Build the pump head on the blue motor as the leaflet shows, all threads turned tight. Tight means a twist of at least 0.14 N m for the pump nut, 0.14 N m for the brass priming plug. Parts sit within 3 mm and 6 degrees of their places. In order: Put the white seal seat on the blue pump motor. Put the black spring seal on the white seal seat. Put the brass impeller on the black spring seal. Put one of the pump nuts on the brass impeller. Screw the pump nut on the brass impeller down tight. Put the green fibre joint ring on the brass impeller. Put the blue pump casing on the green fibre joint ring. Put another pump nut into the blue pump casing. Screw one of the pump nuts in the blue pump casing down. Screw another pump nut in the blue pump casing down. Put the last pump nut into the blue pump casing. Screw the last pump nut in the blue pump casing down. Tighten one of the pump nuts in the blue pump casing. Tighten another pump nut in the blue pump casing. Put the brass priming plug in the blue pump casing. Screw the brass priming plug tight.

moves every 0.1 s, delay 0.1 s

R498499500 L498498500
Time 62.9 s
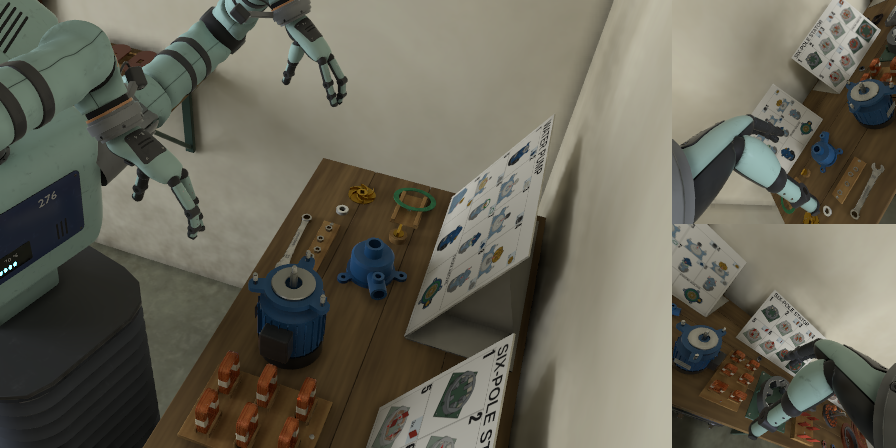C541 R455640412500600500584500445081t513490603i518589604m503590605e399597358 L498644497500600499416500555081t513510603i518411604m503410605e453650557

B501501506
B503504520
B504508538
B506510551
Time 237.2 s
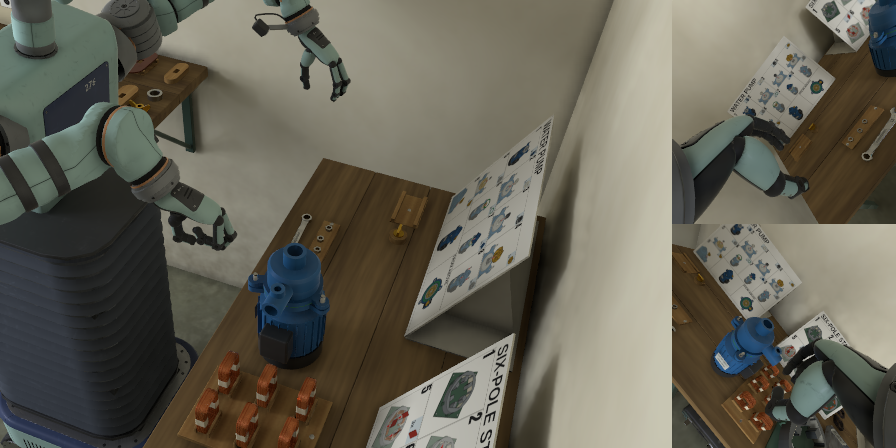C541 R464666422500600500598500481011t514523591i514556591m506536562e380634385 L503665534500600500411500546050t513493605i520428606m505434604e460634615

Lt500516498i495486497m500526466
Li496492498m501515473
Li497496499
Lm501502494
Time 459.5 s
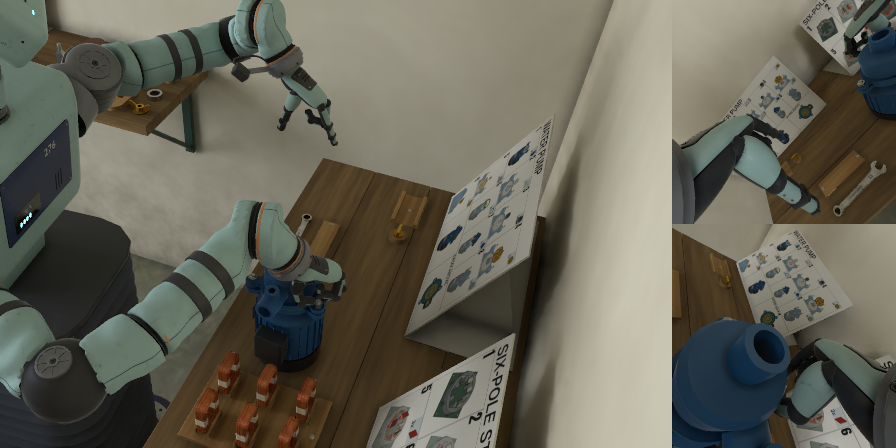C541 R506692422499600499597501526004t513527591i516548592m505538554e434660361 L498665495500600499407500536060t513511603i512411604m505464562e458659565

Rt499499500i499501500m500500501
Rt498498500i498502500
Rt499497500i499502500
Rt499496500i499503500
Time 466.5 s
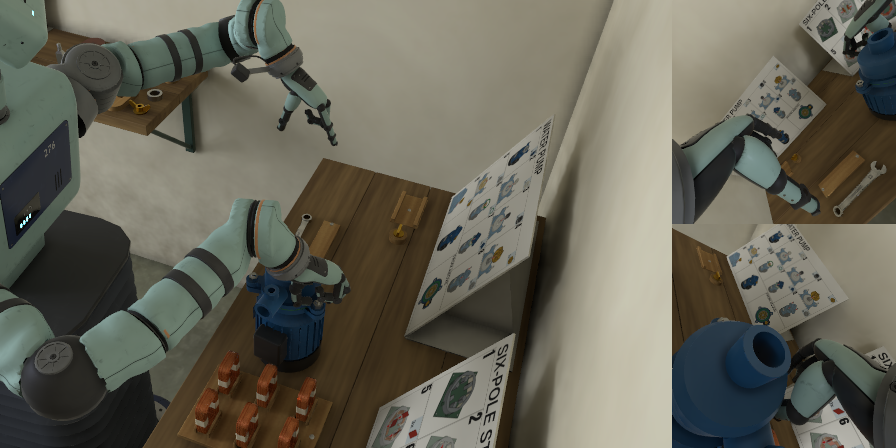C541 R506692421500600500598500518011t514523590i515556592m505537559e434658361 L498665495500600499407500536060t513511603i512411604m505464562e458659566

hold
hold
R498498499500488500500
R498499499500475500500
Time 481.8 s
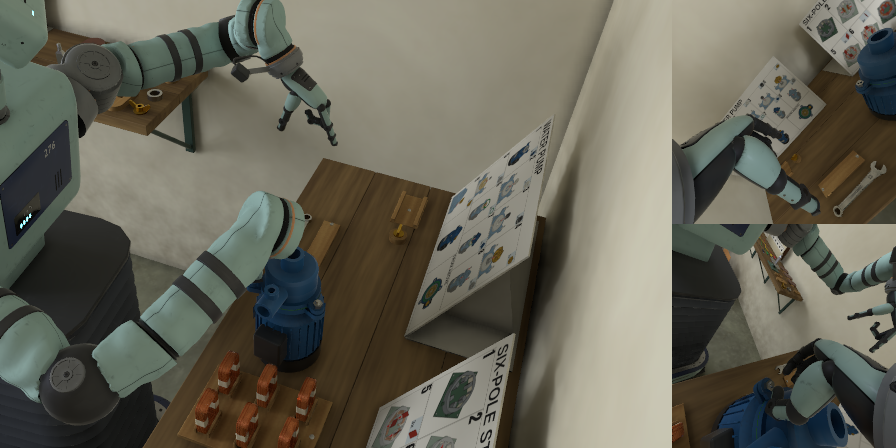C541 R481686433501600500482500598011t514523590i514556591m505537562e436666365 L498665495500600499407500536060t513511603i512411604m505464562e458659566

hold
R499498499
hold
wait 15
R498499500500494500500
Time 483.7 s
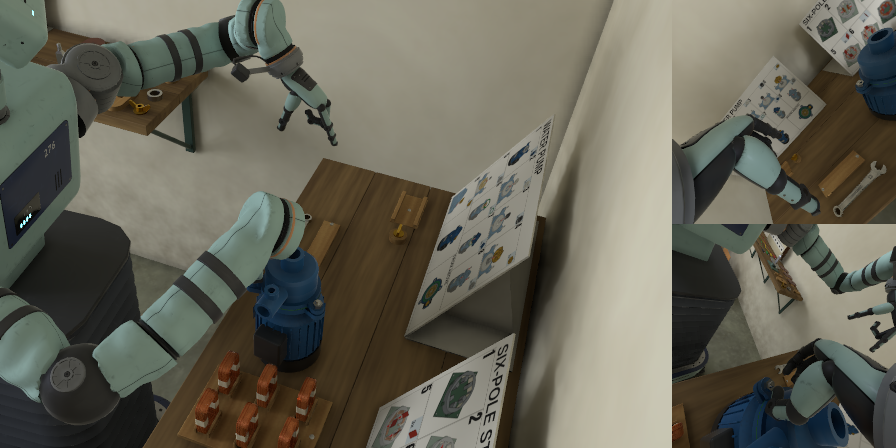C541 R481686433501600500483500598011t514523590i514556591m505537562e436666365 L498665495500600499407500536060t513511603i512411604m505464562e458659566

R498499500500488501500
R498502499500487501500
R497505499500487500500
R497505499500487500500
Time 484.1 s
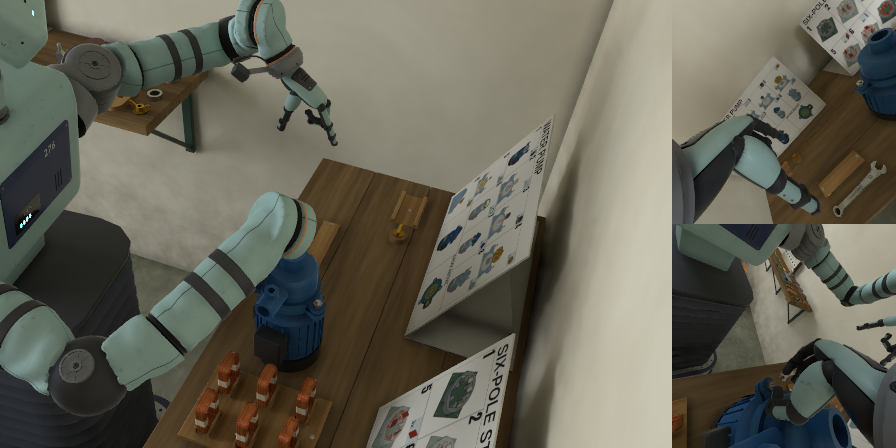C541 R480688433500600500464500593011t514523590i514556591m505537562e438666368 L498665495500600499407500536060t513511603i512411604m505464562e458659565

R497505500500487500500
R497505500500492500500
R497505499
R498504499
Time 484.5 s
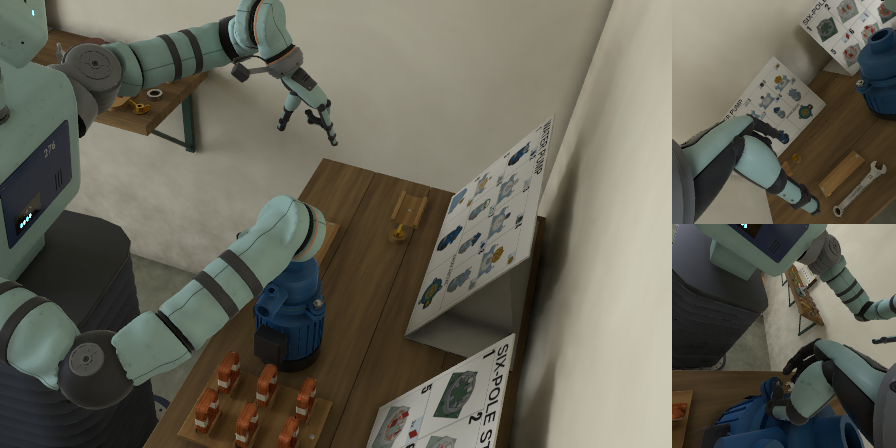C541 R480691433499600500453499588011t514523590i514556591m505537562e439667370 L498665495500600499407500536060t513511603i512411604m505464562e458659566

R498503499
hold
hold
R499499500
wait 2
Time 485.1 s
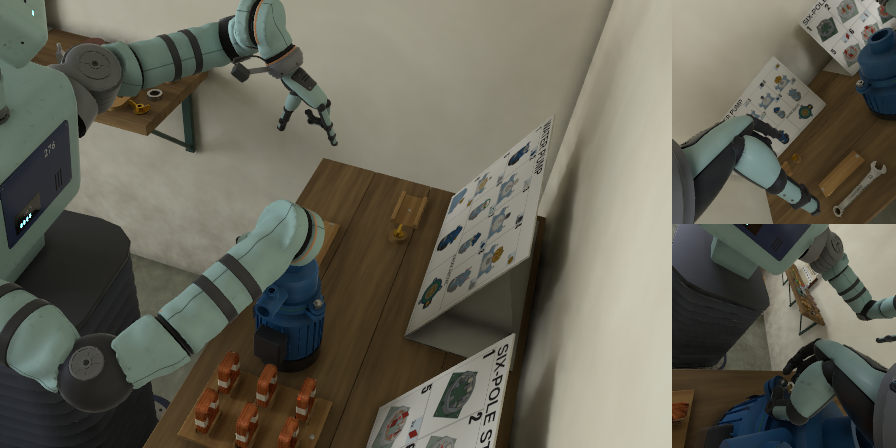C541 R480692433500600500453500588011t514523590i514556591m505537562e439668370 L498665495500600499407500536060t513511603i512411604m505464562e458659566

hold
Rt501504500i501496500
Ri501495500
Rt500504500
Ri500495500
Rt500502500i500495500
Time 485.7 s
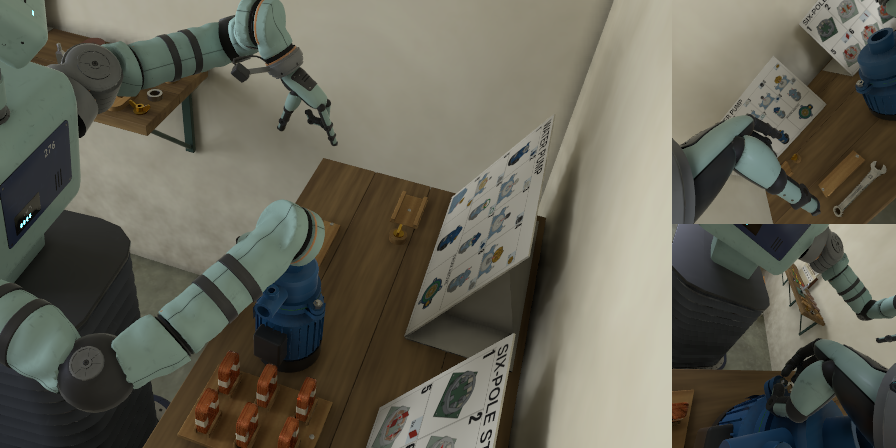C541 R480692433500600500453500588005t515527590i515551591m505537562e439668370 L498665495500600499407500536060t513511603i512411604m505464562e458659566

Ri500495500
Rt500501499i500497498m500500499
Rm500500498
R499499499500504500500t501504498i501495497
R499499499500512500500t501505498m500500497
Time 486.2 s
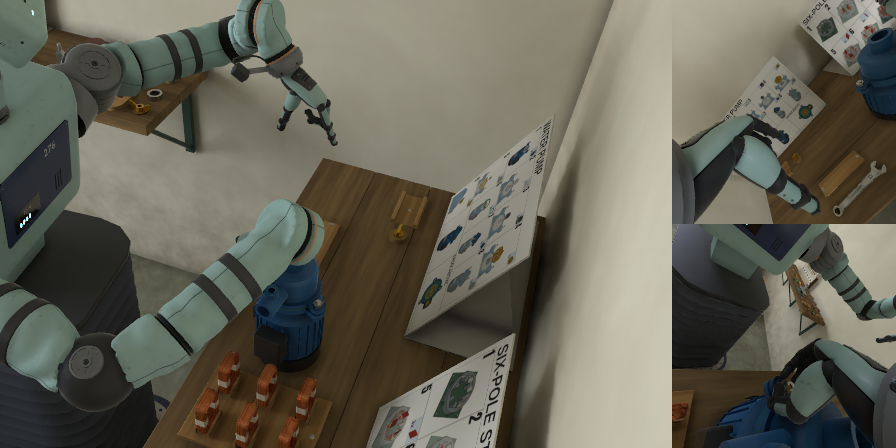C541 R479692434499600500454500589003t515527590i515549591m505537561e439668370 L498665495500600499407500536060t513511603i512411604m505464562e458659565

R499499499500519499500t501506498i501494498
R499499498500522499500m500500497
R499499498500523500500t501507497i501493497
R500499499500523500500t501507497i501492496m500500498
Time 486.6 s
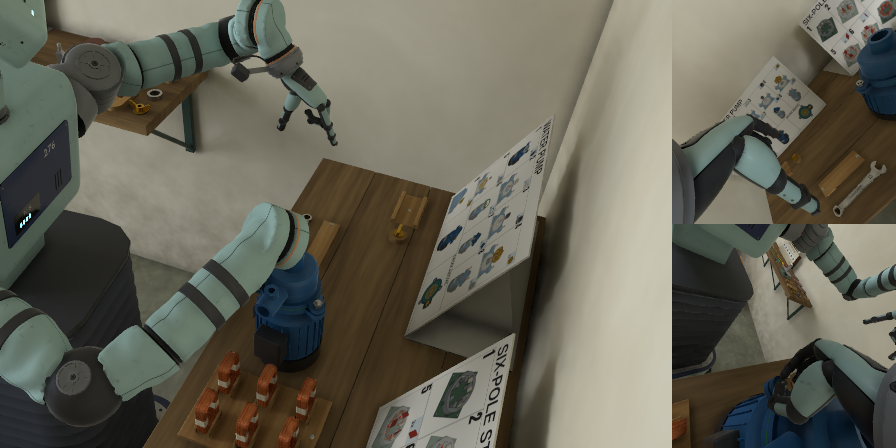C541 R479692433500600500481500598003t514528590i515549592m506537558e435670364 L498665495500600499407500536060t513511603i512411604m505464562e458659565

R500499499500523500500t502508496i502491495
R500499498501523500500
R500499498501523500500t502509496i502490495
R500499498500523500500i501489494e493501492
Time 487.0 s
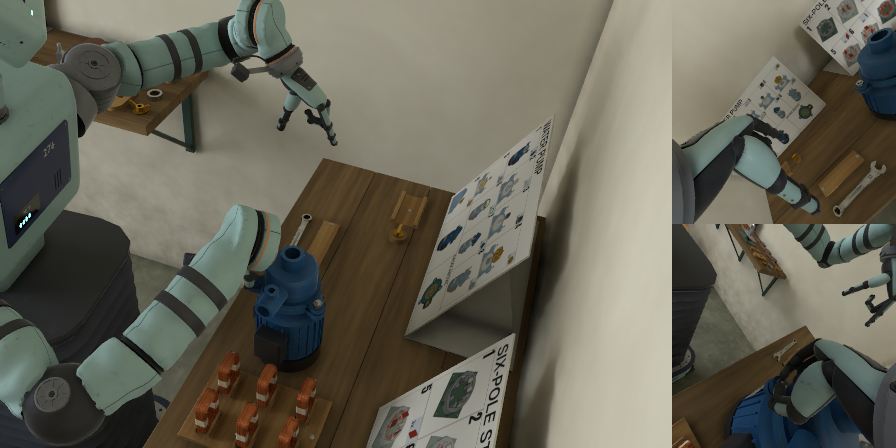C541 R480692434500600500516500599003t514528590i516549592m506537557e431670358 L498665495500600499407500536060t513511603i512411604m505464562e458659565

R500500498500523500500t502510495m500500499
R501500497500523500500
R501500497500519500500t503512494i503488492
R501499497500510500500
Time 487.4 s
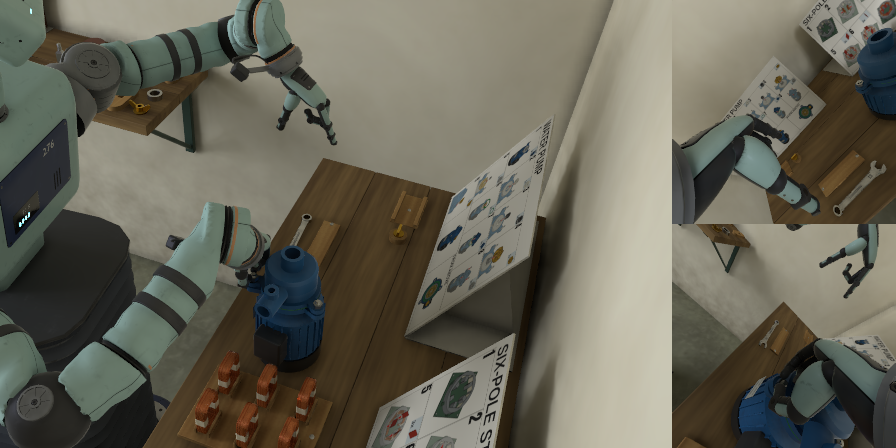C541 R480692434500600500548500588003t513527590i515549592m506537556e429668355 L497665495500600499407500536060t513511603i512411604m505464562e458659565

Rt504513494i503487492m500500499
hold
Rt504514493i503486491
Rt504515492i503485490m500501499
hold
Rt504516491i503484489m500500498
hold
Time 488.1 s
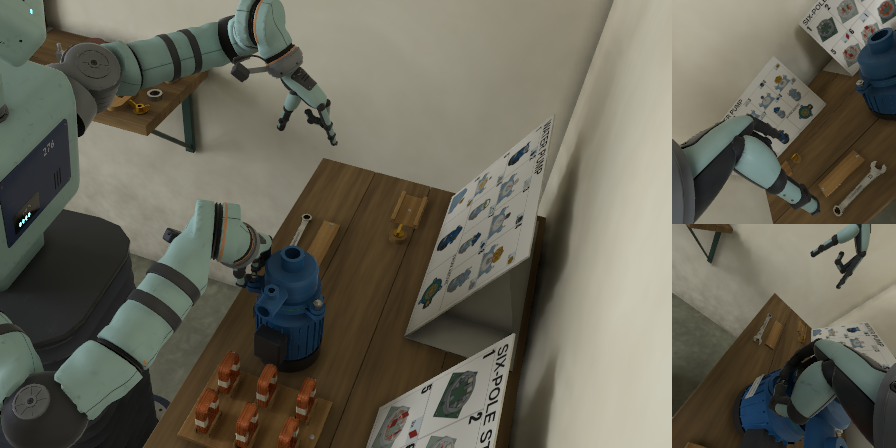C541 R480692434500600500552500585004t513527590i516549592m505538554e429668355 L498665495500600499407500536060t513511603i512411604m505464562e458659565

R499499499500500500500
Rt505517491m500500499
hold
hold
R499499499500500500500
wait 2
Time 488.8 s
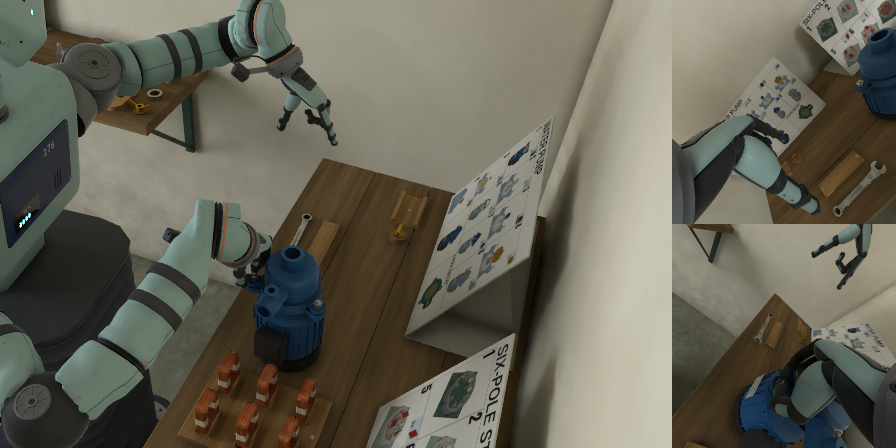C541 R480692434500600499551501586004t513527591i516549592m505538553e429668356 L498665495500600499407500536060t513511603i512411604m505464562e458659565

hold
R499499499500500500500
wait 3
Rt505516491
Rt502508496i501492495
Rt500499500i500500501
Ri500501500
Rt500498500i500502500
Rt500497500i500503500
Rt500496500i500504500
Ri499506499m500499504
Rt501498500m500500505
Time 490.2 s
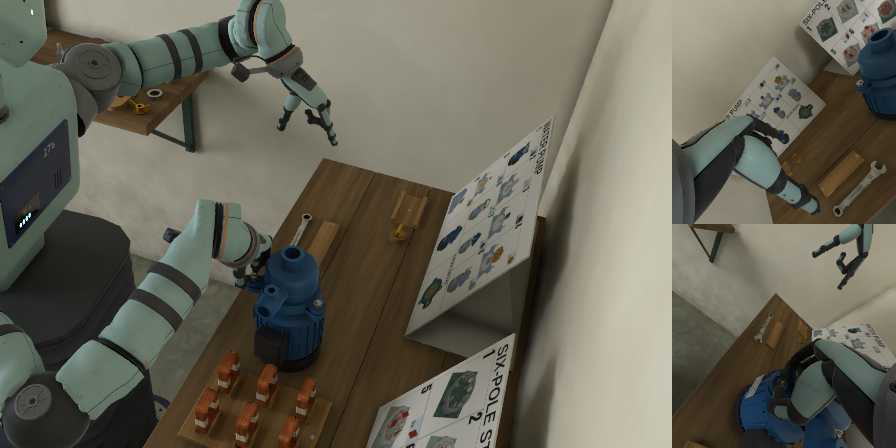C541 R480692434500600499552501586009t513524590i515552592m505538553e429668356 L498665495500600499407500536060t513511603i512411604m505464562e458659565

Rt501500500m500499505
Rt501500500m500498507
R499498500m500499507
Rm500501506
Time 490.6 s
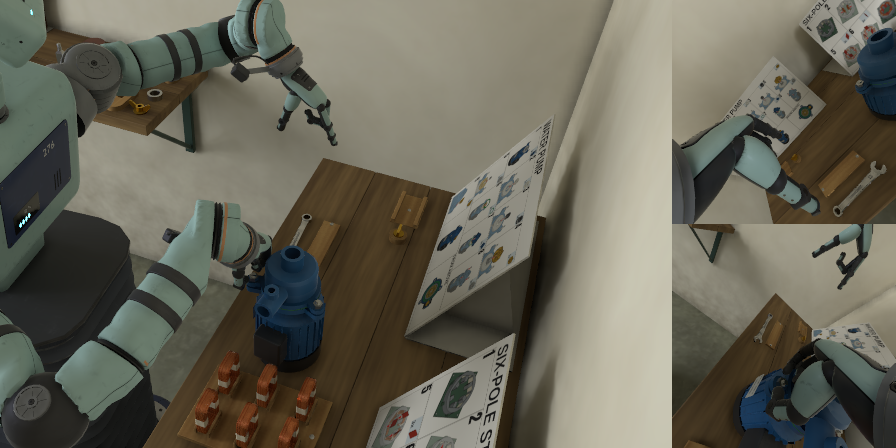C541 R480692434500600499552501586010t514523590i514556591m505535561e429668356 L498665495500600499407500536060t513511603i512411604m505464562e458659565

Ri500499500m500502505
hold
hold
Rm500501500
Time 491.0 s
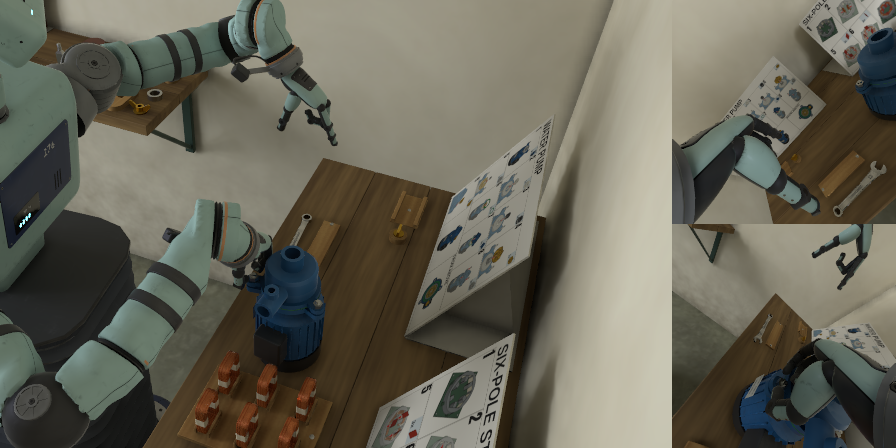C541 R480692434500600499552501586011t514523590i515556591m505537565e429668356 L498665495500600499407500536060t513511603i512411604m505464562e458659565

Rm500502500
Rm500501499
hold
hold
Rm501500499
hold
Rm500500499
Rm500500498
hold
Rm500500498
Rm500499498
R499499499
hold
hold
Rm500499500
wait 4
R499499498501488500500m500500501
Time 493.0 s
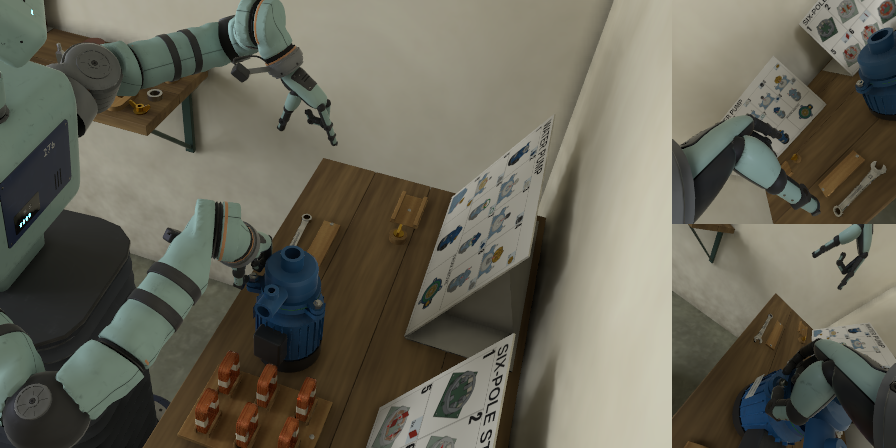C541 R480692434500600499552501586011t514523590i515555591m505536562e429668356 L498665495500600499407500536060t513511603i512411604m505464562e458659565

R500500497501474500500
R499500498501468500500
R499498499500467500500
R498498500500468500500
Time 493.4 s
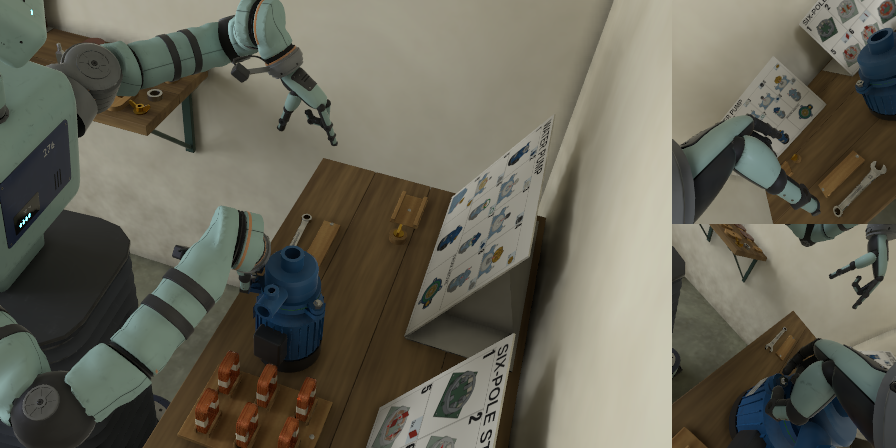C541 R480692433500600500515500599011t514523590i515555591m505536563e432670360 L498665495500600500407500536060t513511603i512411604m505464562e458659565

R498498501500468500500
R498498501500467500500
R498499500500467500500
R498499499499468500500
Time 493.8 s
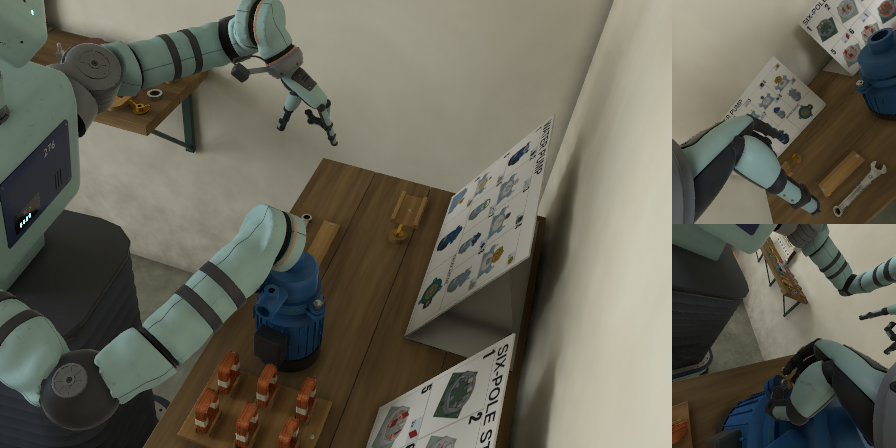C541 R480692433500600501465499594011t514523590i515555591m505536563e438668368 L498665495500600500407500536060t513511603i512411604m505464562e458658566

R498499499499468500500
R498498500500470500500e512499528
R500499501499482500500
Re505502512
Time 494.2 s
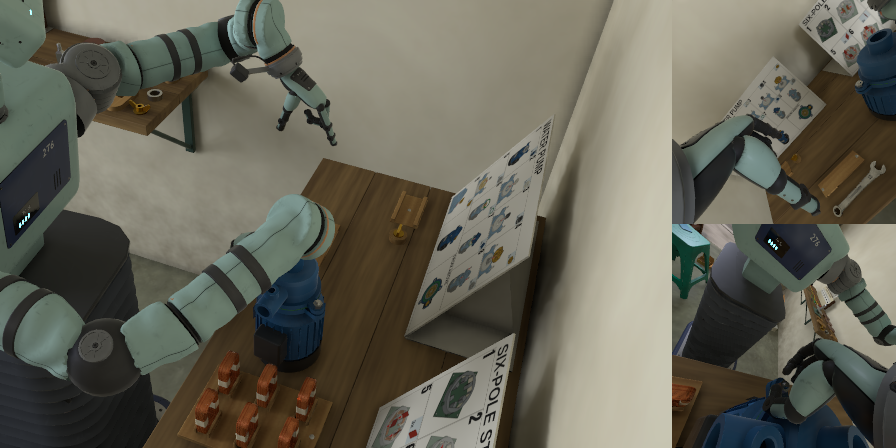C541 R478692432501600502428499569010t518523590i515555591m505536563e442667377 L497665495500600500407500536060t513511603i512411604m505464562e458658565

R502500503498498501500t495499500
R502500503t494499500
Rt493499500
Rt494501500i500498500
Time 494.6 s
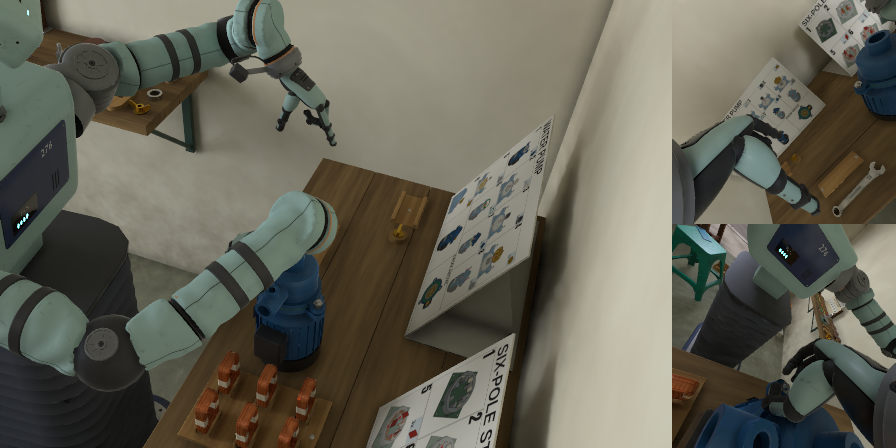C541 R479692432501600501427501568010t519524590i515555591m505536563e442668378 L497665495500600500407500536060t513511603i512411604m505464562e458659565

Rt495504500i500495500
Rt496504500
Rt496503500i501495500
Rt496502500i501495500
Ri501495500
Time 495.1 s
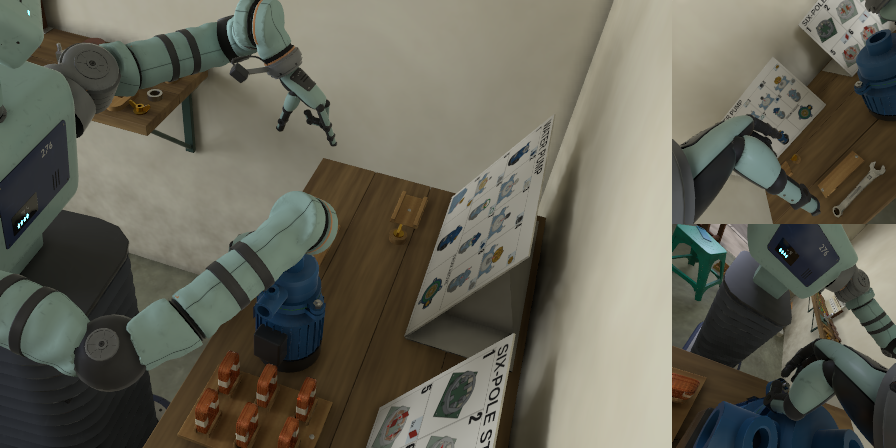C541 R479692432501600501427500568003t519528590i515550592m505536563e442667378 L497665495500600500407500536060t513511603i512411604m505464562e458659565

Rt495502500i500495500
Rt495503500i500495500
Rt495503500i500496500
Rt496504500
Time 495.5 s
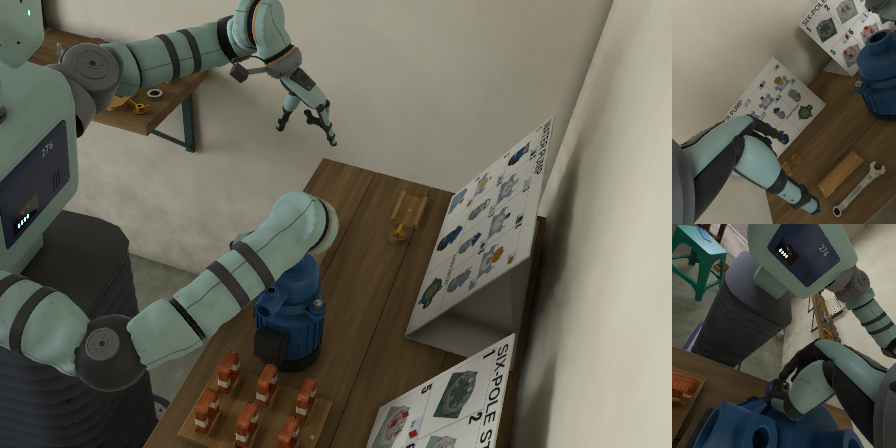C541 R479692432501600501426500568000t519530591i516545592m505536563e442667378 L497665494500600500407500536060t513511603i512411604m505464562e458659565

R501501504499500501500t496505500
R501501504499507501500
R501500503499514502500t496505499
R501500502499517502500t497501499i500498499
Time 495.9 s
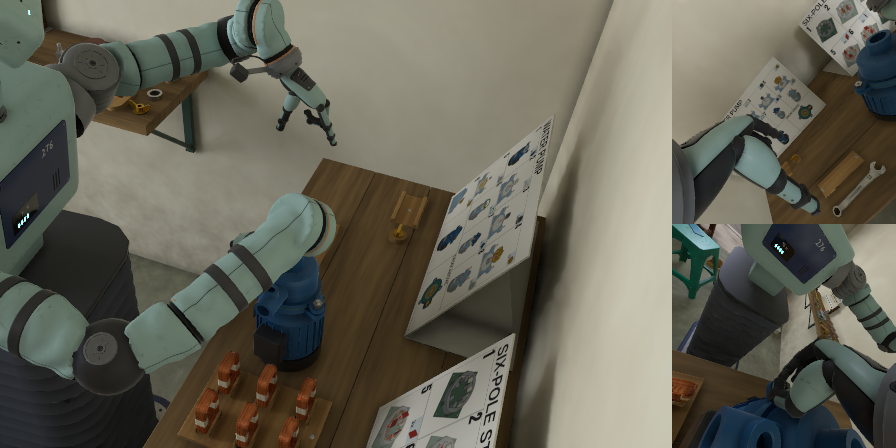C541 R479692433501600501434500575000t516534591i516544592m505536563e441669376 L497665495500600500407500536060t513511603i512411604m505464562e458659565

R501500502499519501500t499504497i501494497m500500498
R502500501499520500500i501495497
R502500500499520500500m500500498
R502500500500520501500m500500498
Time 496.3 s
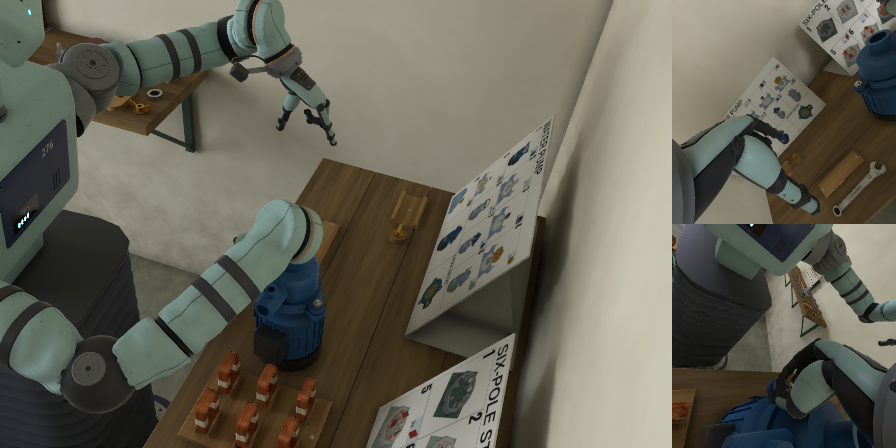C541 R479692433501600500457500590000t516534590i516542591m505536561e438672371 L497665495500600499407500536060t513511603i512411604m505464562e458659565

R502500500500519501500
R502500500500512500500t500504498i501496498
R502500500500505500500t500505498i501495498m500500499
Rt500505497i501494497m500501499
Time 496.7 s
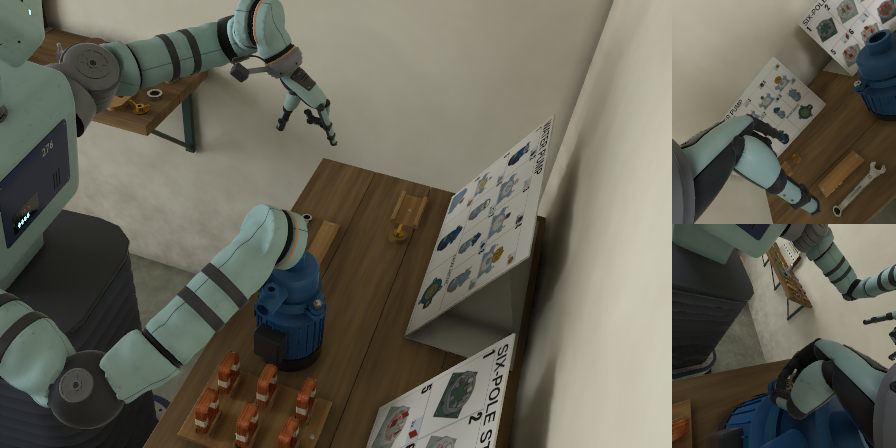C541 R479692433500600500473500596000t515534590i517542591m505536559e437674368 L498665495500600499407500536060t513511603i512411604m505464562e458659565

Rt500506497m500501498
Rt500507496
Ri501493496
R499499500500500500500t500508496m500500499
Rt501508495i502492495
Rt501509495m500500499
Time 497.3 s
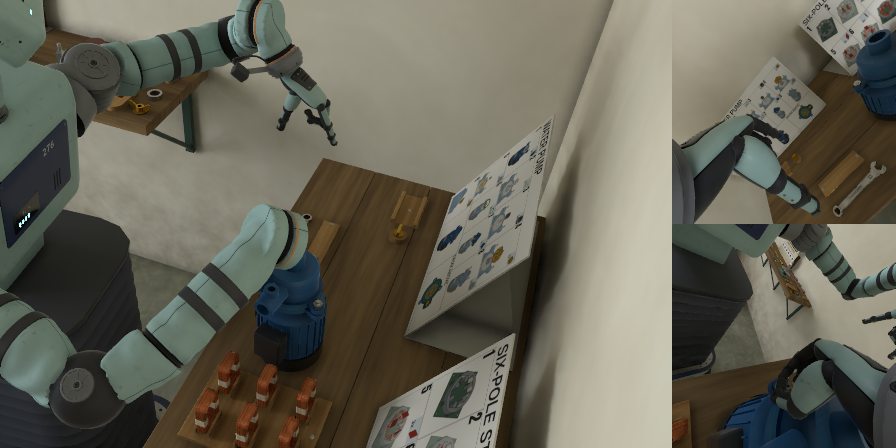C541 R479692433500600500473500596000t515534590i516542591m505537557e437674368 L498665495500600499407500536060t513511603i512411604m505464562e458659565

Rt501510494i502491494
Ri502490494m500500499
R499499500500500500500t501511493i502490493
Ri502489493m500500499
Rt501512492m500500499
Ri503489492
Rt501511492i502491492
Rt501503497i501499497m500500502
Rt499493500i499511500
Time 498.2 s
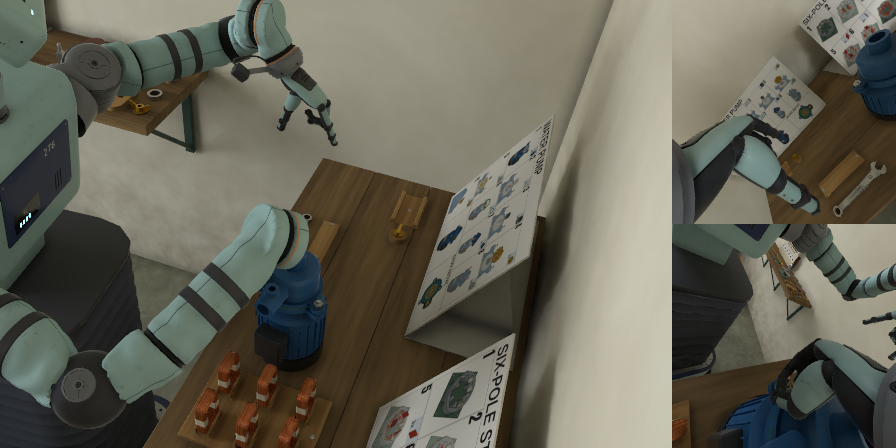C541 R479692434500600500473500596000t515534590i516542591m505537555e437674368 L498665495500600499407500536060t513511603i512411604m505464562e458659566

R498498499t499487501i498516502m500499506
R498498499i498514502m500499506
Ri499507501
Rt500497500
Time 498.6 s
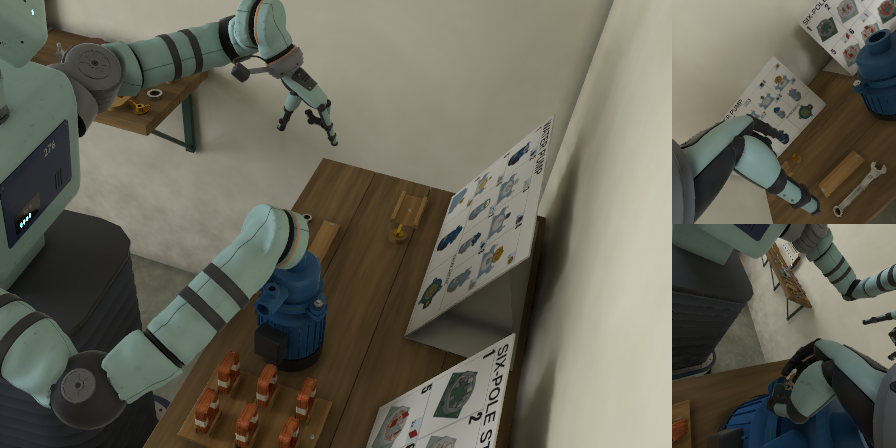C541 R479692433500600500473500596011t514523590i515557592m505536561e437674368 L498665495500600499407500536060t513511603i512411604m505464562e458659566

hold
Rt500501500
Ri500499500
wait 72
R500499500500506500500
R502500500500511500500
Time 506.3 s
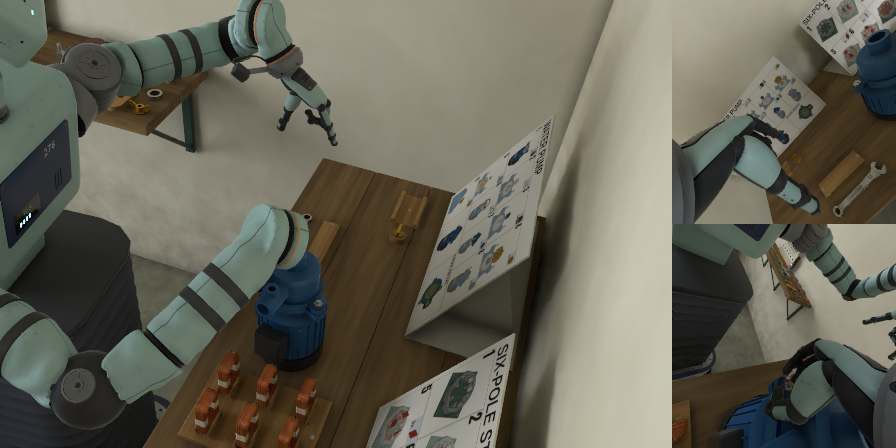C541 R479692433500600500474500597011t514522591i515556592m505536562e436674368 L498665495500600499407500536060t513511603i512411604m505464562e458659566

R502499499500512500500
R501499500500511499500
R500499501500511499500
R500499501500511500500
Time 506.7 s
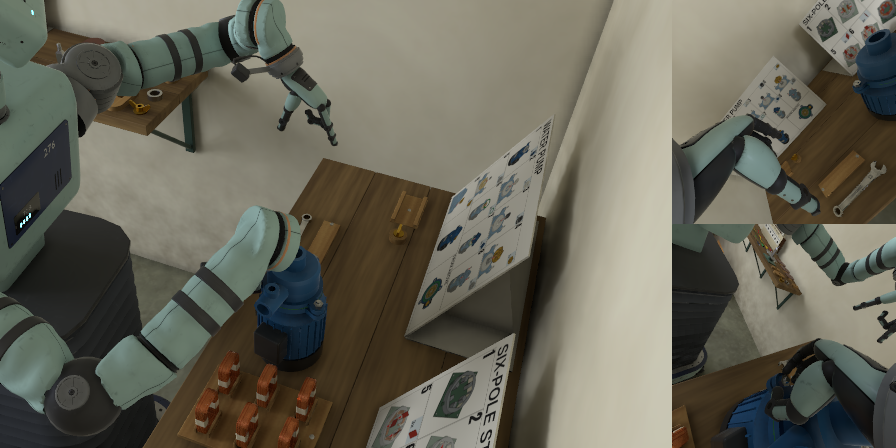C541 R481692434500600500492500600011t514522591i515556592m505536562e435675365 L498665495500600499407500536060t513511603i512411604m505464562e458659566

R500499500500511500500
R500499500500510500500
R500498500500506500500
hold
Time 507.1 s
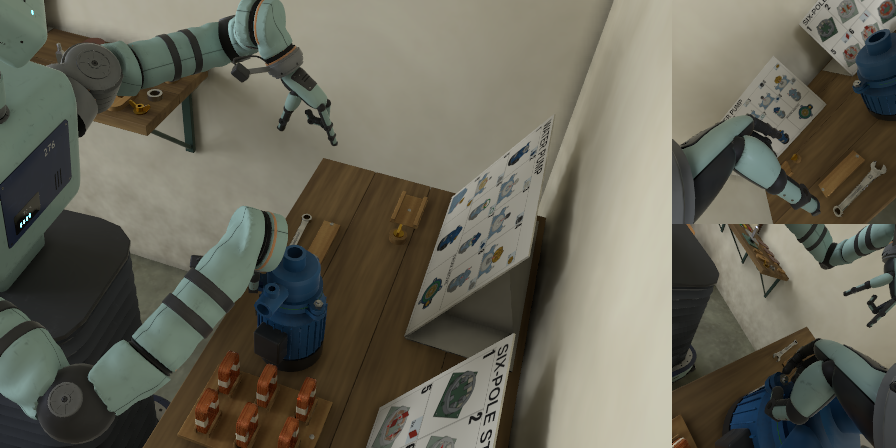C541 R481692434500600500507500600011t514522591i515556592m505536562e434675364 L498665495500600499407500536060t513511603i512411604m505464562e458659566

hold
Ri500498500
Rt500504500i500495500
Ri500495500
Rt500504500i500495500
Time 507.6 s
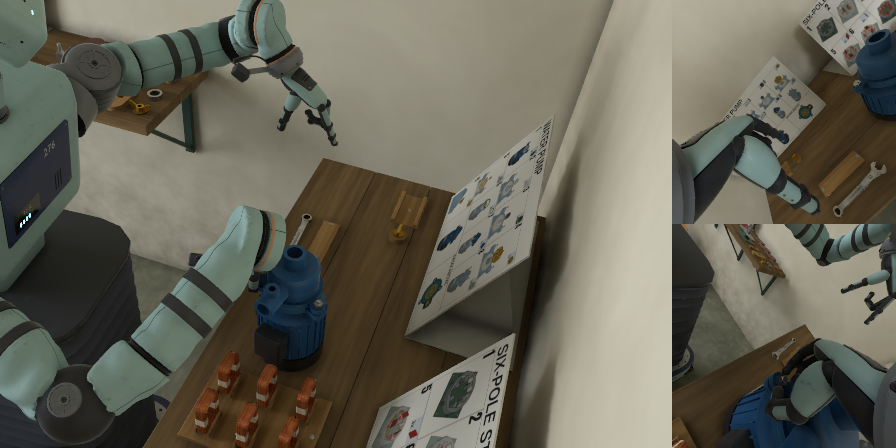C541 R481692434500600500508501600008t514524591i515553592m505536562e434675364 L498665495500600499407500536060t513511603i512411604m505464562e458659565

Ri500500499
Rt500502500i500500499
Rt500502500
Rt500502500
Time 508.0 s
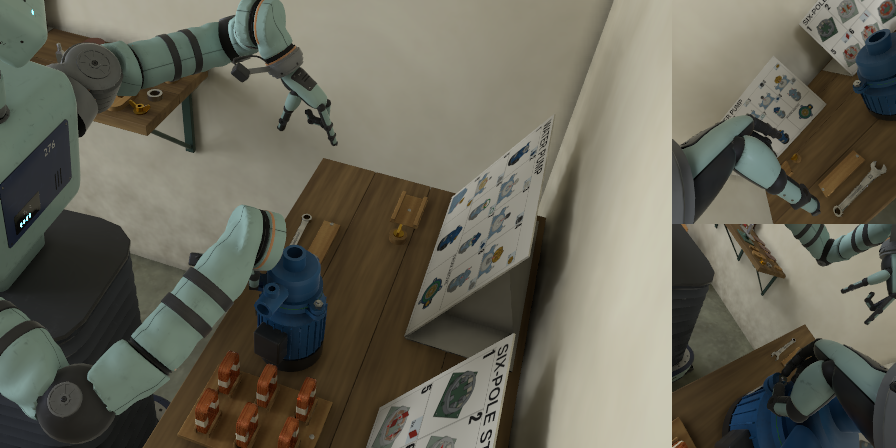C541 R481692434500600499508501600004t514528591i515553592m505536562e434675364 L498665495500600499407500536060t513511603i512411604m505464562e458659566

Rt500503500
Rt500503500
Rt500503500
Rt501503498i501495498m500500499
Rt501509494i502489495m500500498
Rt502514490i503484491m500500497
R499499500500501500500m500500497
R498499499500507500500t502516490m500500497
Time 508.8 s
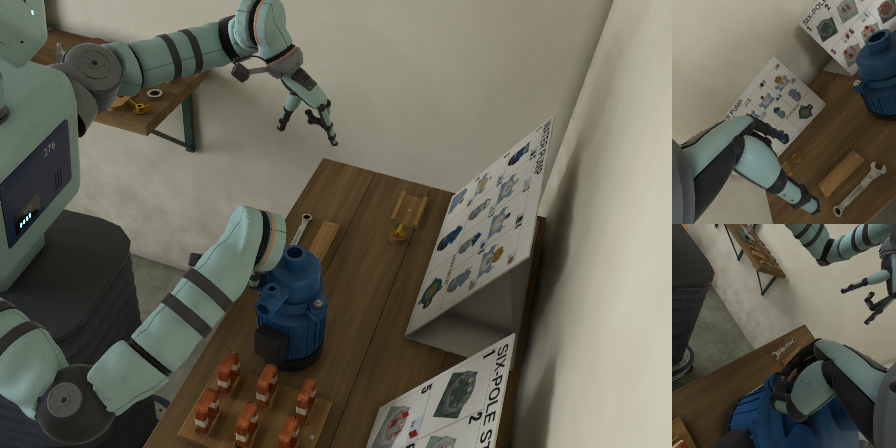C541 R481692434500600499508501600001t515530590i516551591m505536560e434675364 L498665495500600499407500536060t513511603i512411604m505464562e458659566

R498499499500514500500i502485491m500500497
R498499499501517500500
R499499499501518499500m500500497
R500499499500519500500
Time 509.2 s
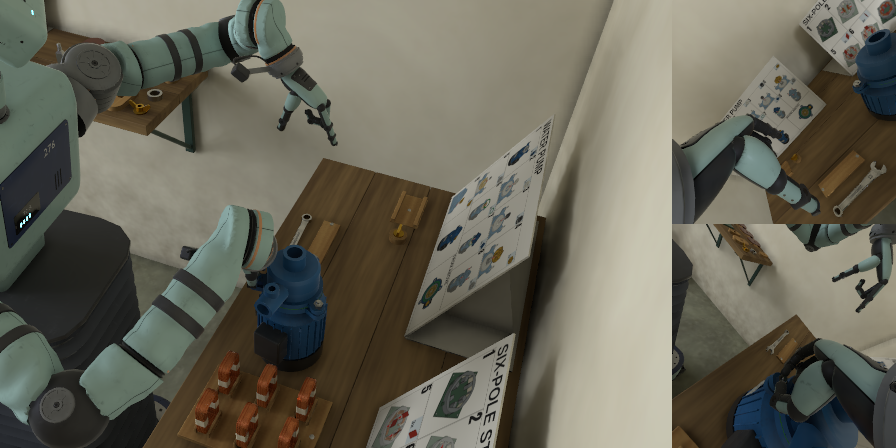C541 R481692434500600500529500596001t513530590i515551591m505536557e431675360 L498665495500600499407500536060t513511603i512411604m505464562e458659566

R500499498500519500500e497500496
R501499498500519500500t505516490m500501498
R501499498500518500500
R501499497500513500500
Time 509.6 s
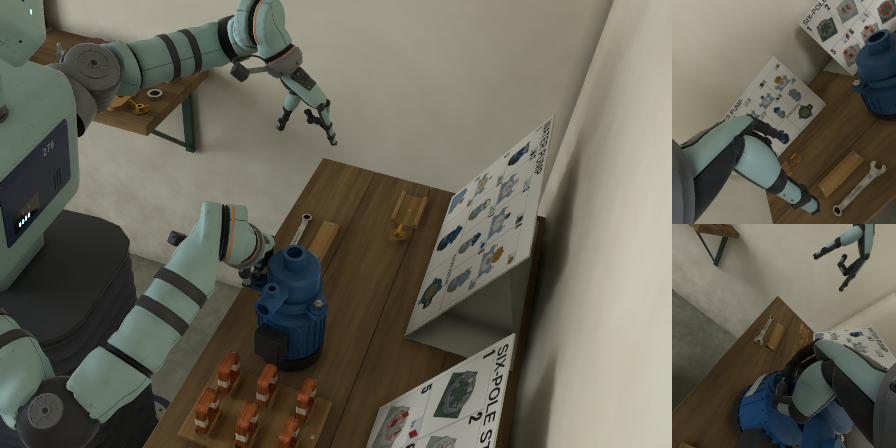C541 R481692435500600500554500584002t510529590i515551591m505537555e430674358 L497665495500600499407500536060t513511603i512411604m505464562e458659565

R502499497
hold
hold
R500499498500500500500
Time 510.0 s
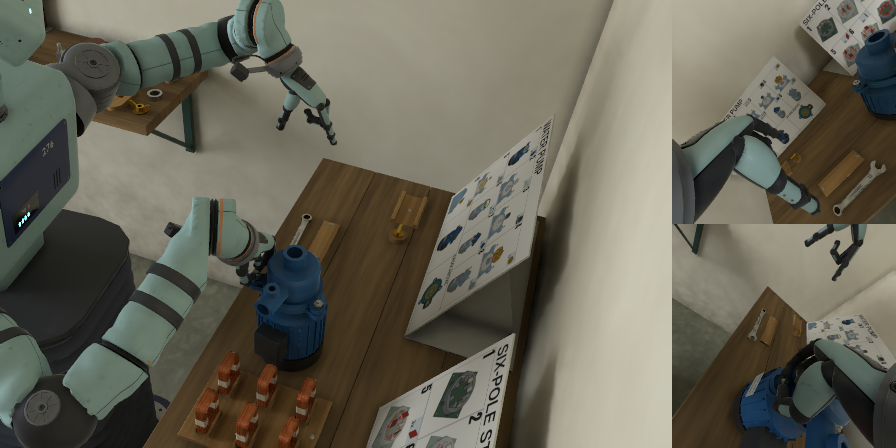C541 R481692435500600499559501581003t510529590i515551592m505538554e430674358 L497665495500600499407500536060t513511603i512411604m505464562e458659565

Rt509517490i503486491m501500498
hold
hold
R500499498
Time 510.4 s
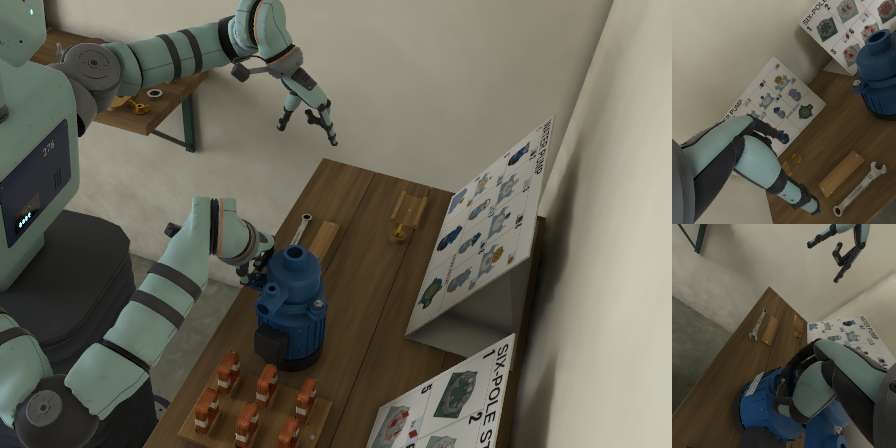C541 R481692435501600498558501581003t510529590i515551592m505538553e430673358 L498665495500600499407500536060t513511603i512411604m505464562e458659565

R499499499500500500500
hold
hold
Rt509517489
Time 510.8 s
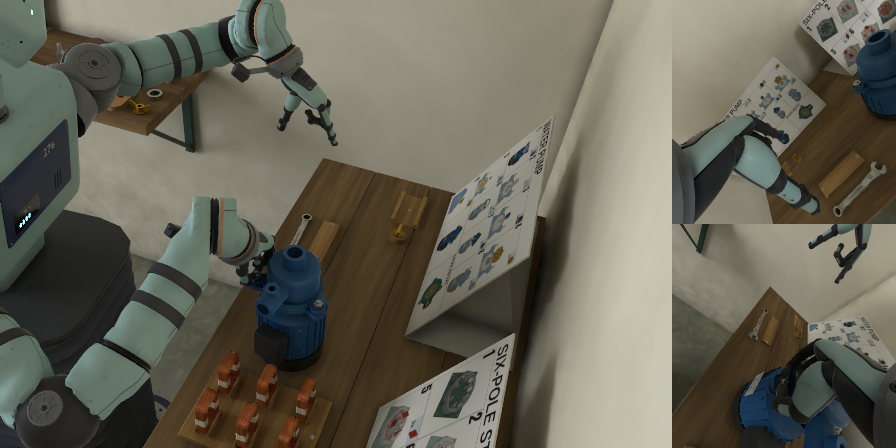C541 R481692435501600498558501582002t510529590i515551592m505537552e430673358 L498665495500600499407500536060t513511603i512411604m505464562e458659565

R499499500500500500500
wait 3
Rt506513493i502490494
Rt501504499i500497499
Rt499499500i500501500
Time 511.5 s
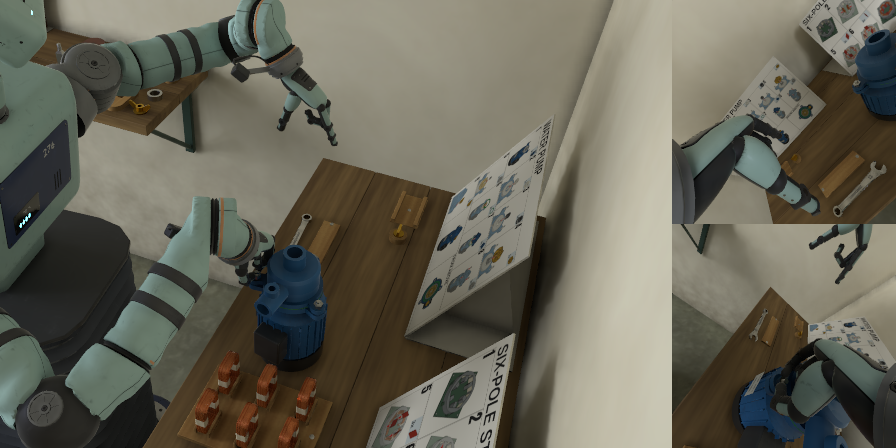C541 R481692435501600497557501582003t513529590i515551592m505537552e431673358 L498665495500600499407500536060t513511603i512411604m505464562e458659565

R499499500t499498500
Rt500497500i500502500
Rt500497500i500503500
Rt500496500i500504500
Rt500497500
